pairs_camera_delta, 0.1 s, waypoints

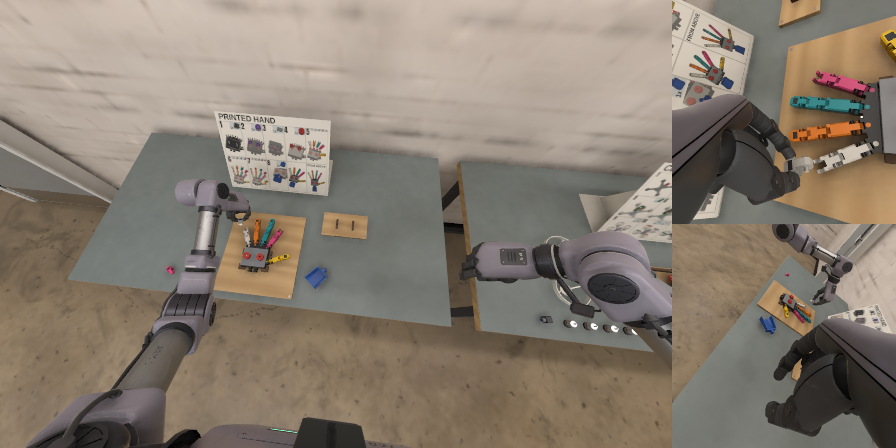R 330 125 539, 0 39 92, -98 -18 8, 13, tips 15 27 124, 22 67 126, 5 44 74, -11 40 66, -27 38 59. L -358 -21 834, -29 46 84, -81 35 -47, 4, tips 15 -34 125, 22 -60 126, 5 -45 63, -12 -43 56, -28 -40 50. Base. Camera 843, 0 -39 -92

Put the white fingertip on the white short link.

R: position x=-1 y=+1 z=+0 rotation rx=+0.2 ry=+0.1 rz=-0.1 grip=+1 thumb thumb_x=+0 thumb_y=+0 thumb_z=+0 index index_x=+0 index_y=+0 index_z=+0 middle middle_x=+0 middle_y=+0 middle_z=+0 ring ring_x=+0 ring_y=+0 ring_z=+0 little little_x=+0 little_y=+0 little_z=+0 | L: position x=+0 y=+0 z=+0 rotation rx=-0.3 ry=-0.4 rz=+0.1 grip=-4 thumb thumb_x=+3 thumb_y=-14 thumb_z=-4 index index_x=-1 index_y=+14 index_z=-5 middle middle_x=+0 middle_y=+0 middle_z=+0 ring ring_x=+0 ring_y=+0 ring_z=+0 little little_x=+0 little_y=+0 little_z=+1 | base forward=+0 left=+0 turn_left=+0.0
